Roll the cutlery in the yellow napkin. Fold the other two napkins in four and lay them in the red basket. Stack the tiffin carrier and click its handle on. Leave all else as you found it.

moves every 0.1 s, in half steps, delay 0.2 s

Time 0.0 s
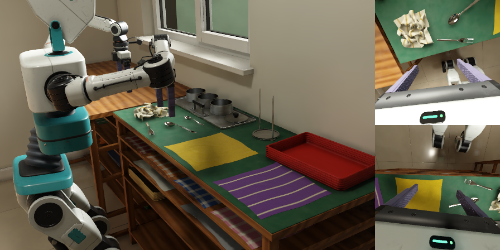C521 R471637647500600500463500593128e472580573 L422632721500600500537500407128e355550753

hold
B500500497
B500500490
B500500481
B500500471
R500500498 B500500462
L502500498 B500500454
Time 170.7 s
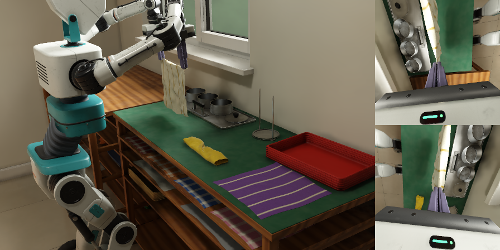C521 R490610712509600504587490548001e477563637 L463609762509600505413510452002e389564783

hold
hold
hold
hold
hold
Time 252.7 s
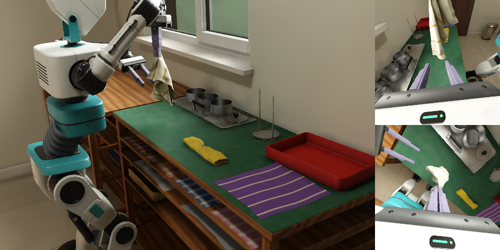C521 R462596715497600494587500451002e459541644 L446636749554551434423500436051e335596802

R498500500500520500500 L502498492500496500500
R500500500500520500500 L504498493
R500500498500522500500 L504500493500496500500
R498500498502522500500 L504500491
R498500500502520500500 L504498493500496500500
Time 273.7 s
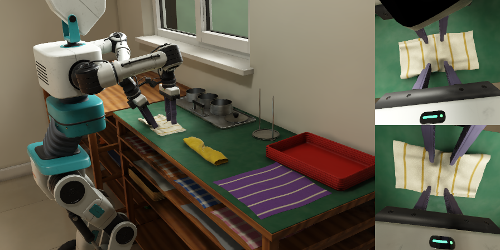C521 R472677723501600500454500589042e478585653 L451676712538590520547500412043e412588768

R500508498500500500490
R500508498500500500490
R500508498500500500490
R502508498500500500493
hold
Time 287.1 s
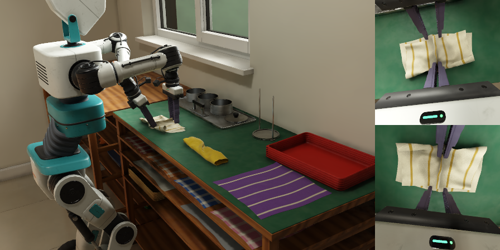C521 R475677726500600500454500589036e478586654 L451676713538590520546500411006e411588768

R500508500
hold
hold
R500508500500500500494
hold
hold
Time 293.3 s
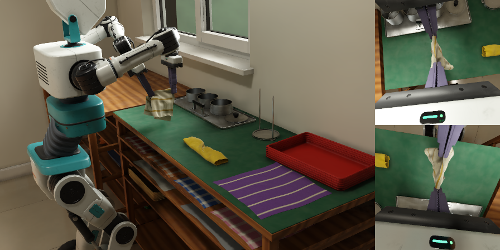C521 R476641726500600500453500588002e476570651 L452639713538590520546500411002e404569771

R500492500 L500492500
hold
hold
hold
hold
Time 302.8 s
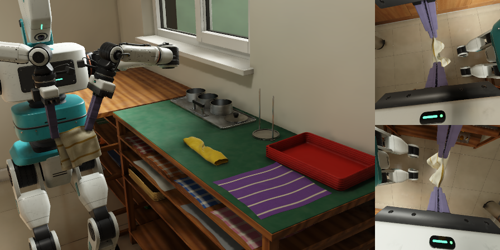C521 R384629571500600500548500412002e310550566 L408629584463590479452501587002e476586658

B538500500
B543500500
B547500500
B551500500
B556500500
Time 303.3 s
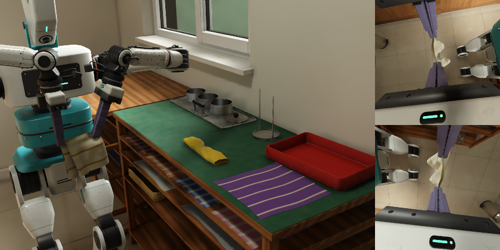C521 R394629553500600501548500412002e319550550 L418629566463590479452501587002e485586642

B560500500
B563500500
B565500500
B568500500
B570500500
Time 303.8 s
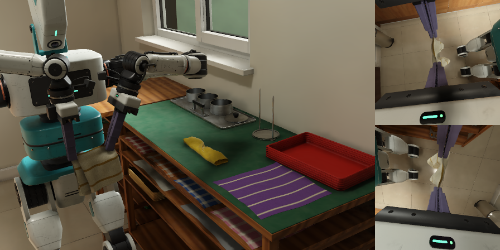C521 R410629525500600501548501412002e335550523 L434629538463590479452501587002e501586614

B571500500
B571500500
B572500500
B572500500
B571500500
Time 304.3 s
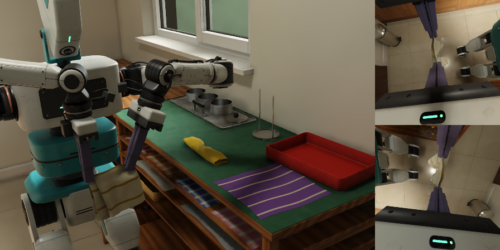C521 R430629491500600501548501412002e354550489 L453629504463590479452501587002e520586580

B569500500
B567500500
B564500500
B561500500
B558500500
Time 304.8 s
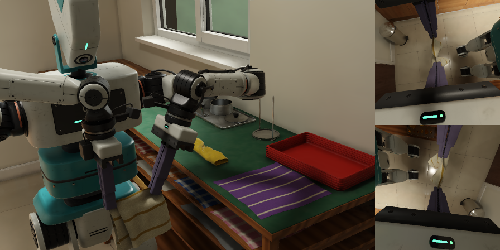C521 R449629457500600501548501412002e373550455 L472629470463590479452501587002e539586546

B555500500
B551500500
B546500500
B540500500
B535500500
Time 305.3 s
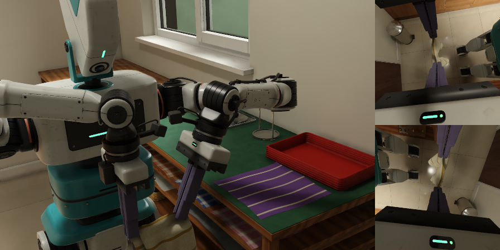C521 R464629430500600501548501412002e388550427 L487629443463590479452501588002e554586519

B529500500
B524500500
B518500500
B512500500
hold
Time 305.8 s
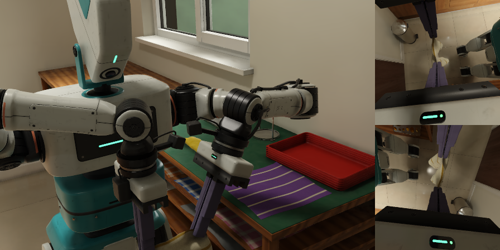C521 R472629415500600501548501412002e397550411 L496629428463590479452501588002e563586503

B502500503
B502500511
B504500521
L502500500 B506500531
B508500541
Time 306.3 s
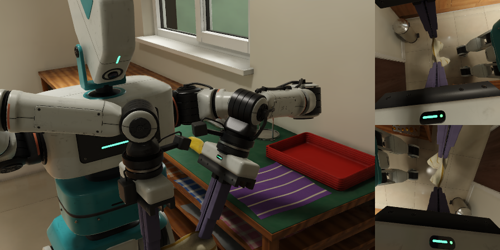C521 R475629414500600501550500413002e401550408 L499629428464590478450501586002e565586501

R502500500500498500500 L502500500 B510500549
B512500557
B513501563
L502500502 B513501569
B514501573
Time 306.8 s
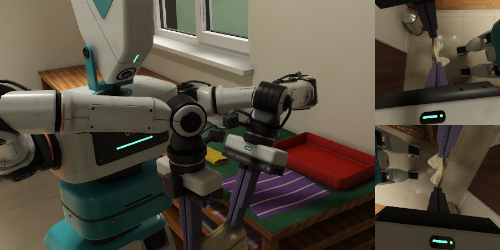C521 R496629419500600501565501424002e421550399 L516629436468590472435501576002e568586519

B515501576
B516501578
B515501579
B515501578
R500500502 B515501576
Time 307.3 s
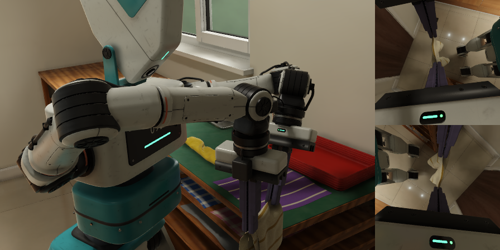C521 R525629433500600501584501446002e458550393 L540629456477590464416501554002e565586550

B514501572
B513501567
B512501561
B511501555
R500500498 L500500498 B509500547
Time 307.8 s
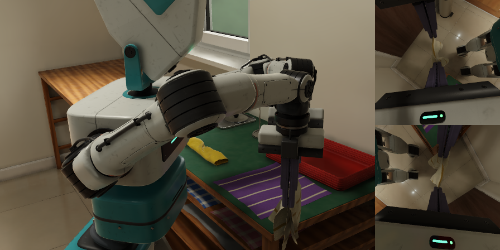C521 R548629455499600500596501471002e496550399 L556629481488590459404501529002e554586579

B507500538
B506500529
B504500519
R498500498 B502500509
L498500498 B500500503
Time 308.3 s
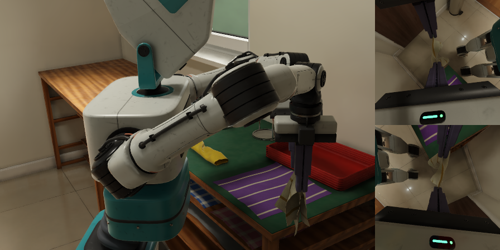C521 R558629469499600500599501486002e517550406 L561629496495590457401501514002e544586594

B500500501
B500500503
B501500505
B502500506
B502500508
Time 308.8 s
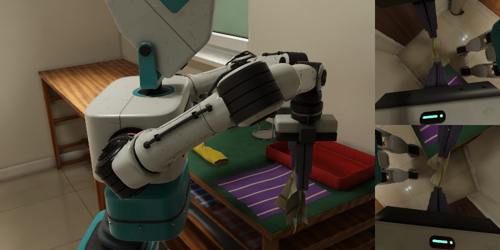C521 R558629470500600500599501488002e519550407 L562629497495590458401501512002e543586595

B502500509
B502500510
B502500511
B502500513
B503500514
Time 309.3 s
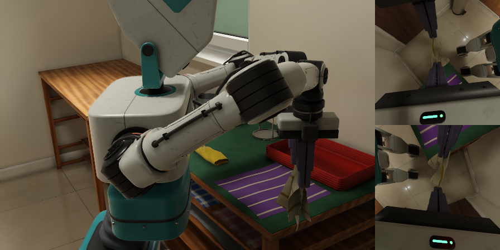C521 R560629474499600500600501491002e523550409 L563629501497590457400501509002e541586598

B503500515
B503500515
B503500515
B503500516
B503500517
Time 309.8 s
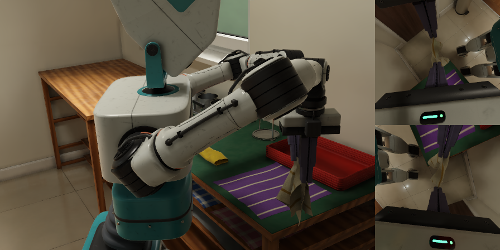C521 R563629479499600500600501497002e529550413 L564629507499590457400501503002e536586602

B503500517
B504500517
B504500518
B503500518
B503500517
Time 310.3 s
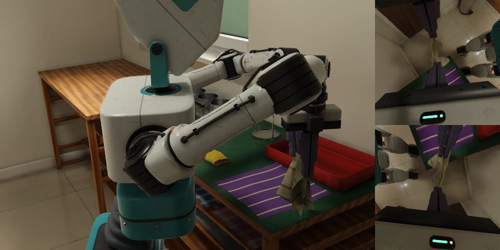C521 R566629486499600500600501503002e536550417 L565629513502590457400501497002e531586607

B503500516
B503500516
B503500516
B503500515
B503500513
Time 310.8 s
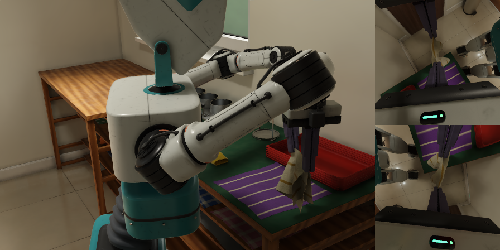C521 R568629493499600500600501510002e543550422 L565629520505590458400501490002e526586611

B503500512
B502500512
B502500511
B502500510
B502500508
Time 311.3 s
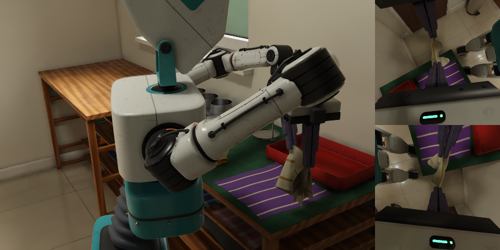C521 R570629499499600500599501515002e548550427 L566629525507590458401501485002e521586615

B501500506
B501500505
B501500504
hold
hold
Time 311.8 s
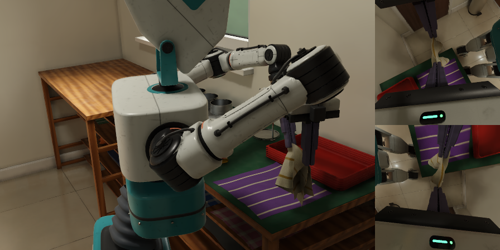C521 R570629502499600500598501517002e551550430 L566629528508590458402501483002e519586616

hold
hold
hold
hold
hold
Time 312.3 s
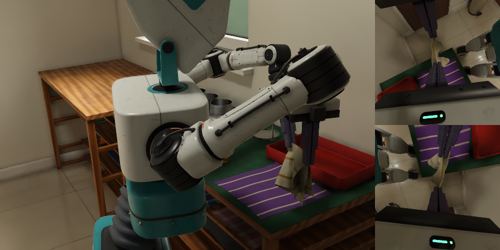C521 R570629502499600500598501518002e552550430 L566629528508590458402501483002e519586617

hold
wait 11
B500500503
B500500506
B501500510
B501500513
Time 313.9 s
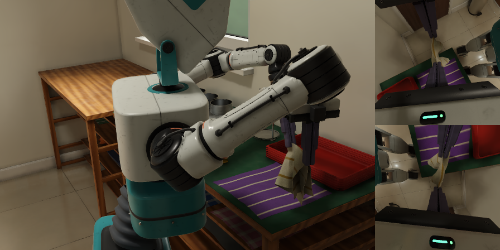C521 R571629502499600500598501518002e552550430 L566629529508590458402501482002e518586617

B501500515
B501500515
B501500513
B500500511
B500500508
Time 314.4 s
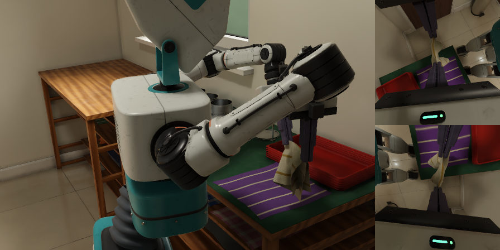C521 R571629507499600500597501523002e556550435 L564629534510590458403501477002e513586619

hold
hold
hold
hold
hold
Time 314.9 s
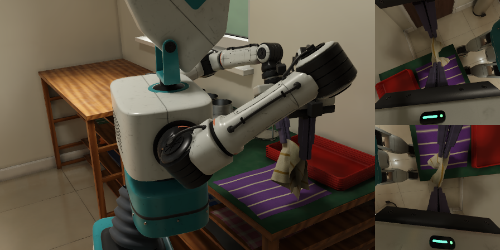C521 R571629510499600500597501525002e557550437 L564629536511590459403501475002e510586621

hold
hold
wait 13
B500500507
B499500522
R500500502 L500500502 B499500540
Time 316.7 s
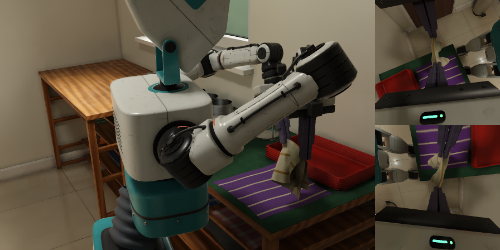C521 R570629510499600500597501525002e557550437 L564629536511590459403501475002e510586620

B499500552
B498500557
L500500502 B498500553
B499500542
R500500500 L500500498 B499500525
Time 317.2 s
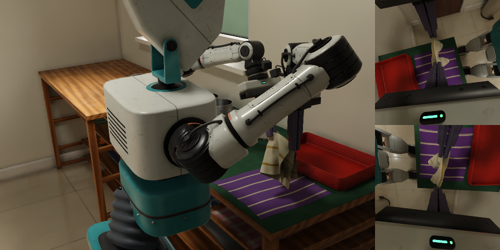C521 R566629528499600500591501541002e565550451 L555629552518590461409501459002e490586626

hold
R501500496
hold
hold
hold
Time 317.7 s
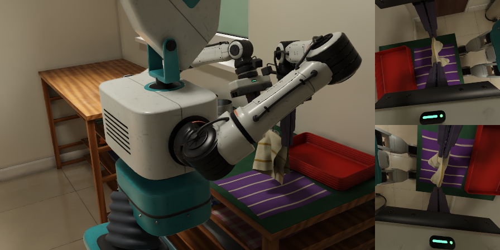C521 R564629534499600500588500547002e568550460 L551629558521590463412501453002e479586627

hold
hold
hold
R509504504 L509504504
R521506507500498498500 L519506506500498498500
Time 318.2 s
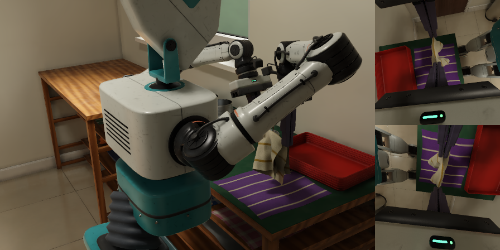C521 R564629534499600500588501547002e568550459 L551629558521590463412501453002e479586627

R532510511 L530510511
R542514516503496497500 L538514515502496498500
R547516519503496495500 L543516518503496497500
R549516521503496495500 L545518518501496494500
R549518521503496497500 L545518520501496496500
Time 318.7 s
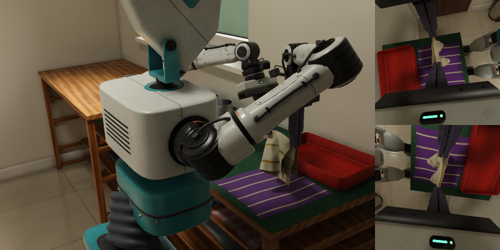C521 R572632537501600501587499549002e569553461 L558631560522590464413502451002e482587626

R549518521503496495500 L545516520503496497500
R549518521504498493500 L547516519503496495500
R549516521504498493500 L547518521504496491500e510502494
R550516524504498491500e500510518 L546518523504498491500
R548518523504498491500e500508518 L548516523506498491500
